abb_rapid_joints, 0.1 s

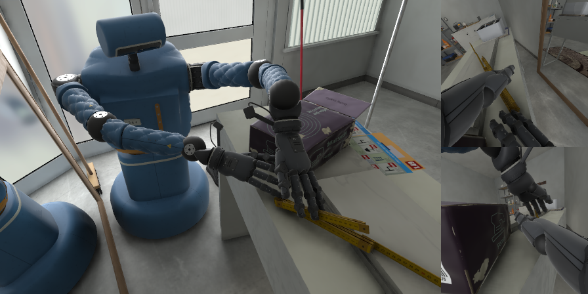R joints 115 -20 -92 41 60 -13 79, 745 328 755, 2 81 -58, 90 24 36, 28, tips 58 103 74, 33 143 96, 6 153 101, -22 145 96. L joints 136 34 -100 52 95 -65 38, 859 300 803, -1 -28 -96, -97 -24 7, 27, tips 58 -103 74, 33 -140 100, 6 -153 101, -22 -144 97. Torso joints 16. Camera 1303 61 1264, -80 19 -57, 25 97 -2
T_ROB_R: MoveAbsJ [114.7,-20.3,-92.2,41.1,60.0,-13.0,78.9], vmax, fine, tool0;
T_ROB_R: g_MoveTo 28.2;
T_ROB_R: Set_thumb [57.8,103.2,73.7];
T_ROB_R: Set_index [33.4,143.1,96.3];
T_ROB_R: Set_middle [5.6,152.6,101.2];
T_ROB_R: Set_ring [-21.9,144.7,96.3];
T_ROB_L: MoveAbsJ [136.1,33.5,-99.6,51.6,95.1,-64.9,38.0], vmax, fine, tool0;
T_ROB_L: g_MoveTo 26.8;
T_ROB_L: Set_thumb [57.5,-103.0,74.2];
T_ROB_L: Set_index [32.9,-139.7,100.4];
T_ROB_L: Set_middle [5.6,-152.9,101.4];
T_ROB_L: Set_ring [-21.8,-143.9,97.1];
Set_torso [15.7];

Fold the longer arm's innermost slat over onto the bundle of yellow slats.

T_ROB_R: MoveAbsJ [114.7,-20.3,-92.3,41.1,60.5,-13.1,78.7], vmax, fine, tool0;
T_ROB_R: Set_thumb [57.5,103.6,73.7];
T_ROB_R: Set_index [33.5,143.1,96.3];
T_ROB_R: Set_middle [5.6,153.4,101.1];
T_ROB_R: Set_ring [-21.9,143.8,98.2];
T_ROB_L: MoveAbsJ [136.0,34.2,-99.5,52.0,95.1,-64.9,37.8], vmax, fine, tool0;
T_ROB_L: g_MoveTo 27.0;
T_ROB_L: Set_thumb [57.3,-103.1,74.2];
T_ROB_L: Set_index [32.9,-142.4,96.8];
T_ROB_L: Set_middle [5.6,-152.9,101.2];
T_ROB_L: Set_ring [-21.7,-144.0,97.5];
